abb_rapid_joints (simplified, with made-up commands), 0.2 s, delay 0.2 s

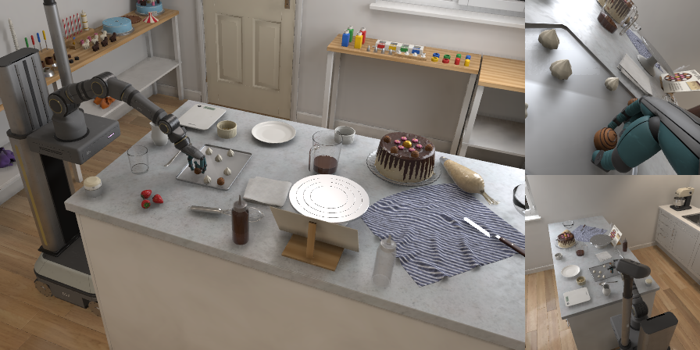R joints 1 55 -4 59 7 28 -5, 696 -12 20, 0 0 -100, 100 -2 0, 22, tips 13 15 104, 13 63 106, 5 36 62. Torso joints 576. Base. Camera 1583 -1470 1162, -32 76 -57, 92 39 1
MoveAbsJ [0.6,55.4,-3.6,59.4,7.1,28.3,-5.3], v10, fine, tool0;
g_MoveTo 21.8;
Set_thumb [12.6,15.2,104.3];
Set_index [12.9,62.9,105.7];
Set_middle [5.1,36.3,62.0];
Set_torso [575.6];
Set_base [0.0,0.0,0.0];

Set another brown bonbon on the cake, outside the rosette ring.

g_MoveTo 13.8;
Set_thumb [12.6,20.3,104.3];
Set_index [12.9,56.2,105.1];
Set_middle [4.9,36.5,62.0];
